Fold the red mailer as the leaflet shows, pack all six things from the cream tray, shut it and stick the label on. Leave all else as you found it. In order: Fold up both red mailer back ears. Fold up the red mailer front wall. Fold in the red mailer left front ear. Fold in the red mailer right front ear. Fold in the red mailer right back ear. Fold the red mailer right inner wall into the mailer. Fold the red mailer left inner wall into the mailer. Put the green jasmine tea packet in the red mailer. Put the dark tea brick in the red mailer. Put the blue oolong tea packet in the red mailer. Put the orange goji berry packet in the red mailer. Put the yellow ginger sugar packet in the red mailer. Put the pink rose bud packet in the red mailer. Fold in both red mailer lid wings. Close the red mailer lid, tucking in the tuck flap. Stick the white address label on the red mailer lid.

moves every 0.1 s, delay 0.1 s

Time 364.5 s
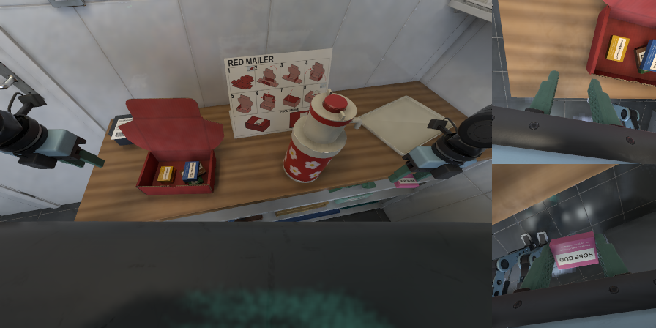C557 R617612308500600500600500500053e647546238 L401594310500598521600500500040e355543236 E500557

B491540491
B491539491
B491539491
B491537491
B491536491
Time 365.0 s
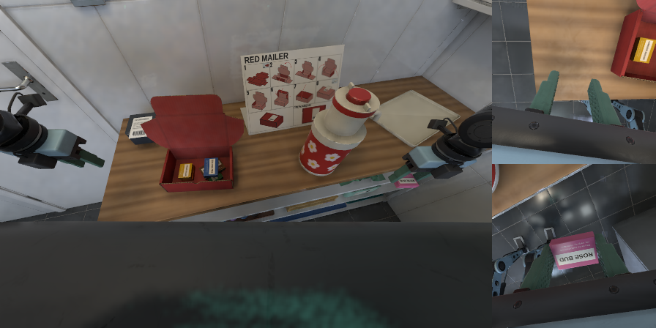C557 R617612308500600500600500500053e645546237 L401594310500598521600500500040e353543236 E500557

B491535491
B492533492
B493532493
B493530493
B493528493
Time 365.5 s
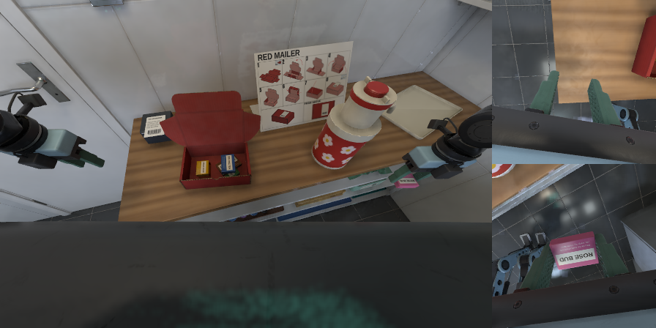C557 R617612308500600500600500500053e647546238 L401594310500598521600500500040e355543237 E500557

B494525494
B494523495
B495521495
B496519496
B496516496
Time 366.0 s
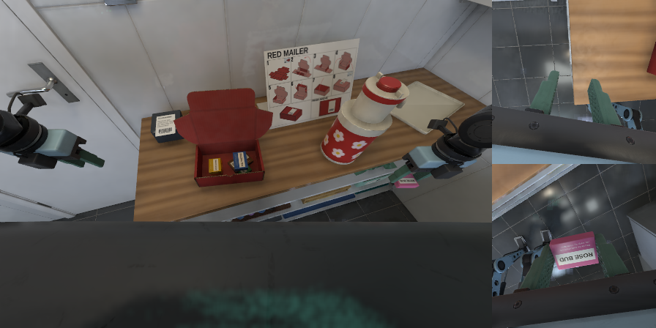C557 R617612308500600500600500500053e646546238 L401594310500598521600500500040e354543237 E500557

B497513497
B497510497
B498507498
B499504499
hold
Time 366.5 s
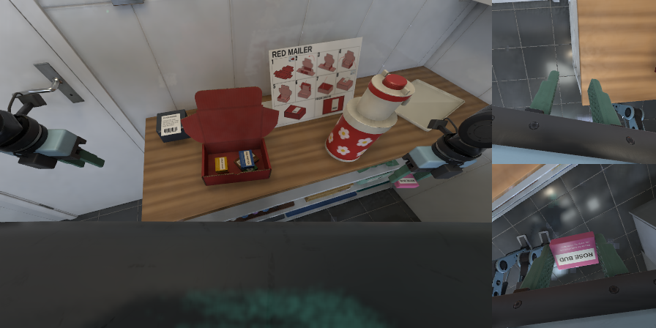C557 R617611308500600500600500500053e647546238 L401594310501598521600500500040e355543237 E500557

hold
hold
hold
hold
R472501506500499500500
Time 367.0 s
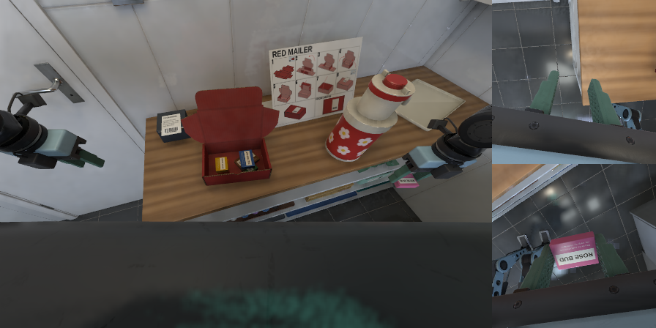C557 R617612308500600500600500500053e646546238 L401594310500598521600500500040e355543236 E500557

R445501511
R433502514500498500500
R435502514500498500500
R434502513500498500500e478509552
R434501513501498500500
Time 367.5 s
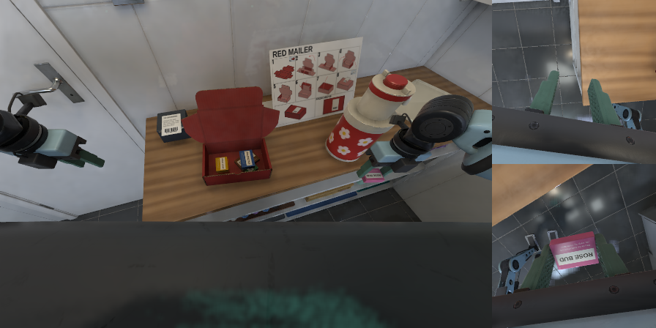C557 R592612313500600499600500502053e642551255 L401594310500598521600500500040e355543236 E500557

R435501514501498500500
R435502513500498501500
R435502513500498501500
R435502513e453507545
R435502514501498500500e449504541
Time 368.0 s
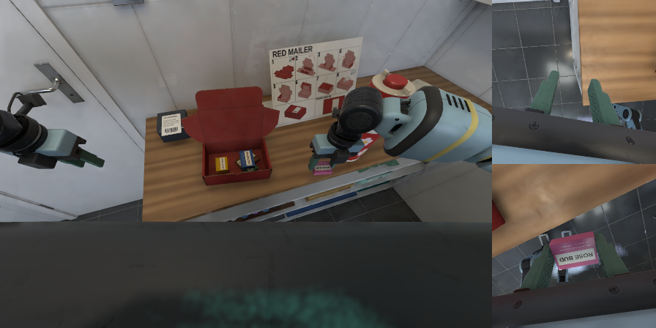C557 R556613321500600499600500505053e623557283 L401594310500598521600500500040e355543236 E500557

R435501514501498500500e446504536
R434501514501498500500e443504532
R436502513500498500500e442504527
R435502513500498501500e439503522
R435501513501498501500e438501516
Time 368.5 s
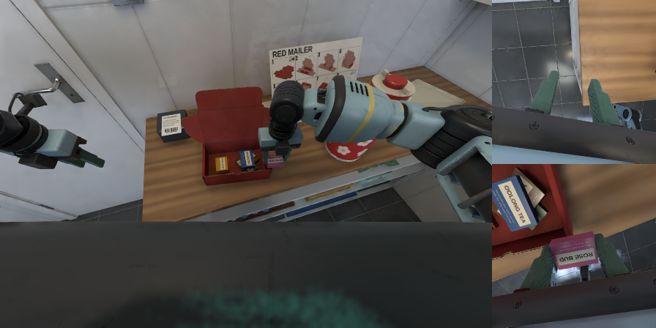C557 R521614328501600499600499509053e593559302 L401594310500598521600500500040e355543236 E500557

R435501514e436499511
R437503514501498500500e435499505
R444508512e440502500
R454515510501498501500e449505496
R473530507
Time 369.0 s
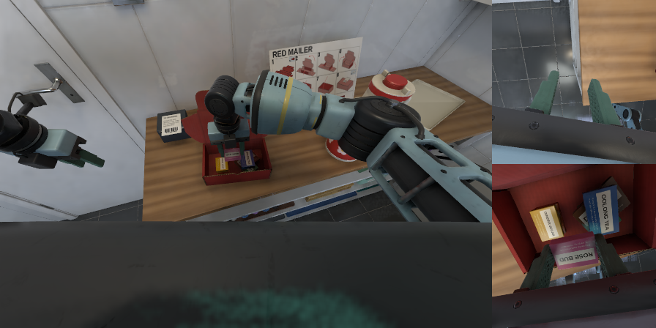C557 R487616335501600499599499512053e558559307 L401594310500598521600500500040e355543236 E500557

R490538504
R500534501
R501522501
R501511501
R501505500500500500514
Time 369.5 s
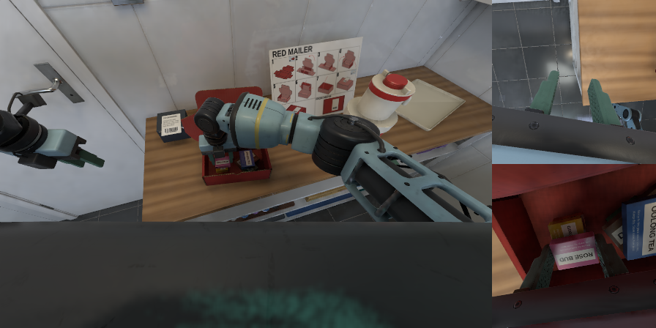C557 R480632337500600500599500513053e549567304 L401594310500598521600500500040e355543236 E500557

R501502500500500500511
hold
hold
hold
hold
R500477500 L514497514504512497503
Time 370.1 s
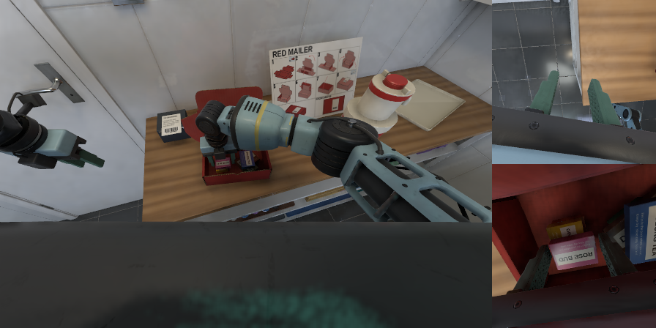C557 R480633337500600500599500513064e549568304 L401594310500598521600500500040e355543236 E500557

R501456500e506476507 L527494527508523493509
R509451501501496501500e516473509 L533493533509528492500
R520461502501490501500 L532494532510528492500
R535471503502481503500 L533494532510528492500
R547478503503475505500 L533492531510528492506
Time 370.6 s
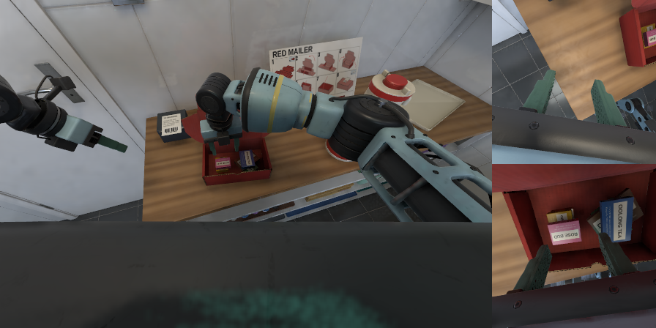C557 R486613337498600502597502523064e556559307 L415591324523593529590491457049e357542245 E500557

R554482503504472505500 L534492531510528491500
R553483504504471505500e562492492 L533493530510527491500
R553483503503470505500e560492487 L532493529510527492500
R553482503503471505500e557493483 L532492529510528492505
R553482503503471506500e553495479 L532492528510528492500
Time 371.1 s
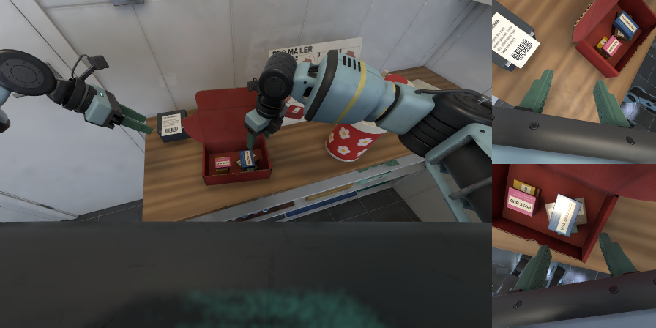C557 R514603339485599506571507570064e589555304 L433587340552582525555490417060e362543260 E500557

R552483503503471505500e548496477 L532495527510527492500
R548483506504471505500e539495479 L532498523509524493500
R540482511504471505495 L531504518507520494500
R526478523503471505500 L529510513504511497500e520507524
R513477535503472505492 L529516509502504499500e516504517
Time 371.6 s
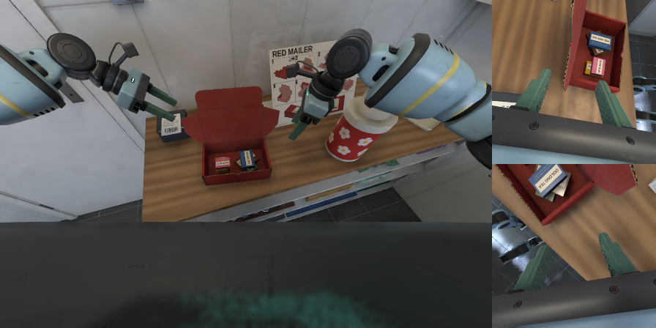C557 R539592343472596502525505597059e612552293 L450586352570571509513499401060e373548279 E500557

R499481543504475504500 L527520507
R491487547503479503500 L526522504
R487494546502486502500 L526520503
R486502543 L525519503
R486509539 L520515502
